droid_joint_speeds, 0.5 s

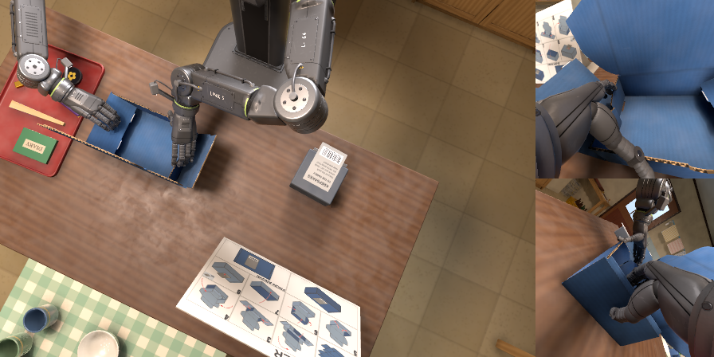R joints 54 56 -63 90 125 -56 -89, 519 -175 59, 25 36 -90, -12 93 34, 44, tips 13 14 104, 17 70 105, 3 71 105, -10 68 103, -23 70 91. L joints 95 24 -115 118 37 -78 148, 499 13 65, 24 -37 -90, -86 -51 -1, 81, tips 15 32 88, 18 -110 89, 3 -111 90, -11 -111 88, -26 -105 71. Torso joints 658. Base. Camera 608 341 1047, -12 -5 -99, -41 91 1

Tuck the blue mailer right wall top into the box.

[-0.05, 0.07, -0.12, 0.14, -0.18, 0.31, -0.09, 0.67, -0.001, 0.013, -0.003, -0.001, -0.010, -0.001, 0.000, -0.011, -0.001, 0.000, -0.013, 0.000, 0.000, -0.014, 0.000, 0.00, 0.00, 0.00, 0.00, 0.00, 0.00, 0.00, 0.00, 0.000, 0.000, 0.000, 0.000, 0.000, 0.000, 0.000, 0.000, 0.000, 0.000, 0.000, 0.000, 0.000, 0.000, 0.000, 0.000, 0.000, 0.000, 0.000]
